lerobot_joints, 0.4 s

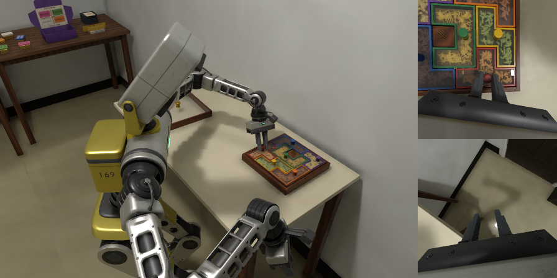R joints 61 75 -53 124 -111 88 56, 430 -330 148, 40 -8 -91, -20 -98 0, 33. L joints 77 64 -85 96 -82 66 -42, 474 271 56, 13 -36 -92, -94 -34 0, 18. Torso joints 341. Base. Camera 208 -778 917, 3 79 -61, 100 -4 -1
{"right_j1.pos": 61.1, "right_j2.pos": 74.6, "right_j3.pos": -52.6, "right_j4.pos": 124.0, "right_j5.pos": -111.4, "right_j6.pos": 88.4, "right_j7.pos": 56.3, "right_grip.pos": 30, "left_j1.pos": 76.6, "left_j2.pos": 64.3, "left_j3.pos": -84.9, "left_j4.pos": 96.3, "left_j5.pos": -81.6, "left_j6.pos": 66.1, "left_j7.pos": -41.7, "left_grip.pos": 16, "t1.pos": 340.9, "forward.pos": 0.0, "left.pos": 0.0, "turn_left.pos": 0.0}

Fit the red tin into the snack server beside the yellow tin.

{"right_j1.pos": 61.1, "right_j2.pos": 74.7, "right_j3.pos": -52.6, "right_j4.pos": 124.0, "right_j5.pos": -111.4, "right_j6.pos": 88.4, "right_j7.pos": 56.3, "right_grip.pos": 30, "left_j1.pos": 76.6, "left_j2.pos": 64.3, "left_j3.pos": -84.9, "left_j4.pos": 96.3, "left_j5.pos": -81.6, "left_j6.pos": 66.1, "left_j7.pos": -41.7, "left_grip.pos": 30, "t1.pos": 340.9, "forward.pos": -0.1, "left.pos": 0.0, "turn_left.pos": 0.0}
